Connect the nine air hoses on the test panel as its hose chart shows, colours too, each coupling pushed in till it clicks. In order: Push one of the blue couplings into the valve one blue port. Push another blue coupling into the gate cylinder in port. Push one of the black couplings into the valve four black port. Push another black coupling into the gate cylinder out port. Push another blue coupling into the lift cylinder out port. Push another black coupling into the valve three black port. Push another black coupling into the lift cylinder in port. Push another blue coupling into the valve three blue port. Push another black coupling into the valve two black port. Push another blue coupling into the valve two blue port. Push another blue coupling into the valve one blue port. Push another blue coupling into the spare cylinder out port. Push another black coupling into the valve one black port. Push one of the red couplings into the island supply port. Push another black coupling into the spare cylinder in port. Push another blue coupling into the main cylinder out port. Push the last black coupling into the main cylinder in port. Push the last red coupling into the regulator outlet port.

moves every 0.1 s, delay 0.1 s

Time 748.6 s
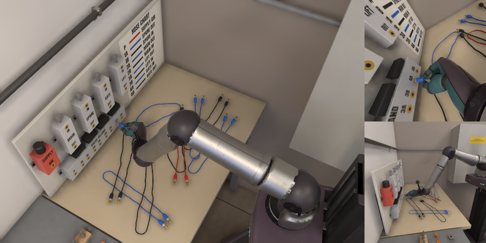C553 R441804470420539546556521580000t512537623i516559625m507543572r490541562l478540556e504705399

R502500500t501497500m500500502r500500502
R503500499t499502500i500499500l500500501
R504500498m500500499
R505500498t499503500
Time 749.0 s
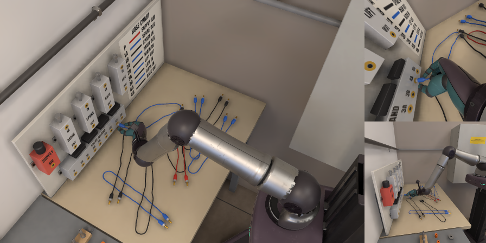C553 R441804470420538546556521580011t516528624i515564625m507543575r490540566l479539559e504704399

R505500498
R505500498
hold
hold
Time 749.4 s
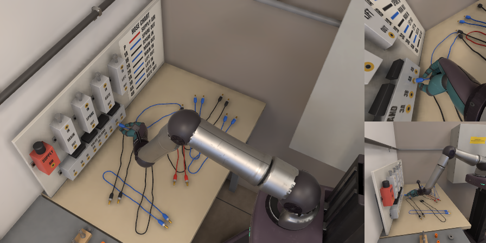C553 R443804470420538546556521580008t515530624i515563625m507543574r490540566l479539560e504704399

hold
hold
R502498500t500505500i500496500
hold
Rt500505500i501496500
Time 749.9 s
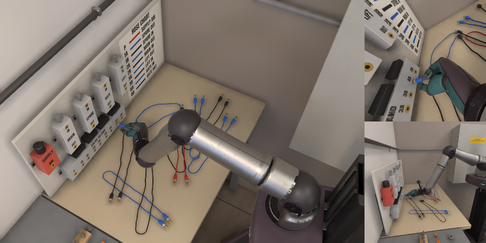C553 R443804469420538546556521580004t515533624i515561625m507543574r490540566l479539560e504704399

R502498499t500505500i501496500
Rt500505500i501496500
Rt500501500i500496500
R501499500t500504499i500497499
